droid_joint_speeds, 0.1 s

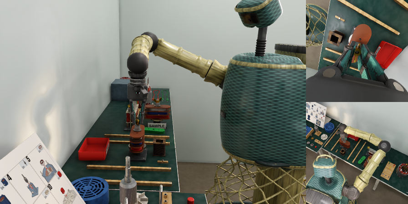R joints 114 18 79 106 111 81 -6, 619 120 171, 1 0 -100, 100 -1 1, 17. Torso joints 471. Base. Camera 676 1158 534, -11 -96 -27, -99 11 2

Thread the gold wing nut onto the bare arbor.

[-0.01, 0.00, -0.01, 0.00, -0.02, -0.02, 0.01, 0.92, 0.000, 0.000, 0.000, 0.00]
